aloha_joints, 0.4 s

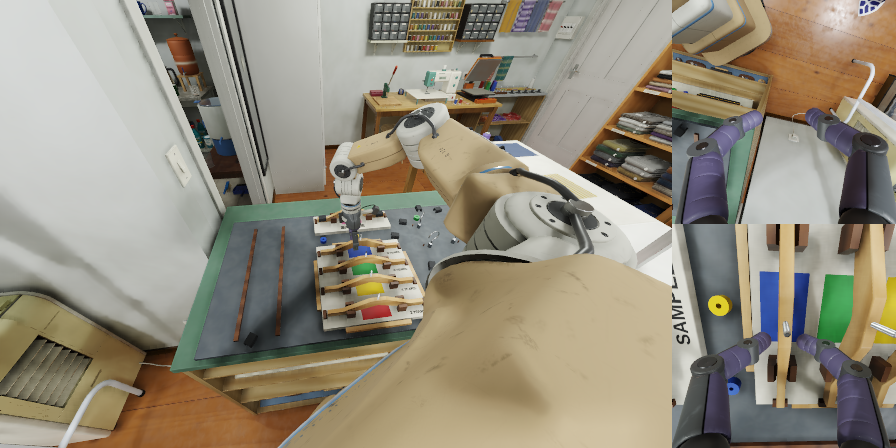R joints 93 52 -126 74 -64 10 -25, 373 -494 77, -9 -5 -99, -76 65 4, 24, tips 0 -21 146, 0 20 147. L joints 111 34 -109 109 -77 14 51, 374 248 228, -1 0 -100, 39 92 0, 41, tips 0 29 146, 0 -29 146. Torso joints 635. Base. Head -48 43. Camera 72 -63 650, 49 -55 -68, -75 -67 0
[1.932, 0.586, -1.911, 1.901, -1.349, 0.237, 0.884, 0.33, 0.000, 0.029, 0.146, 0.000, -0.029, 0.146, 1.618, 0.900, -2.194, 1.291, -1.113, 0.168, -0.444, 0.19, 0.000, -0.021, 0.146, 0.000, 0.020, 0.147, 0.635, 0.000, 0.000, 0.000, -0.842, 0.749]

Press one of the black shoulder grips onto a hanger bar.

[1.932, 0.586, -1.911, 1.901, -1.349, 0.237, 0.884, 0.33, 0.000, 0.029, 0.146, 0.000, -0.029, 0.146, 1.661, 0.911, -2.186, 1.312, -1.158, 0.175, -0.438, 0.29, 0.000, -0.027, 0.146, 0.000, 0.026, 0.147, 0.635, 0.000, 0.000, 0.000, -0.841, 0.749]
